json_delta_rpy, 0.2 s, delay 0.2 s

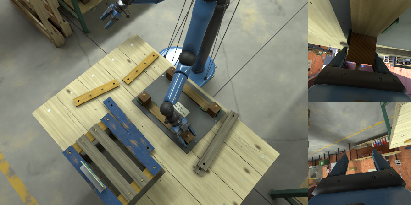R 613 -85 114, 79 11 -61, -14 99 0, 72. L 314 796 63, -40 70 -59, -87 -50 0, 72. Base. Camera 582 1048 1328, -10 -38 -92, -97 26 0

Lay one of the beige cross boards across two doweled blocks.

{"left": {"position": {"x": 0.2, "y": 0.0, "z": 7.4}}}
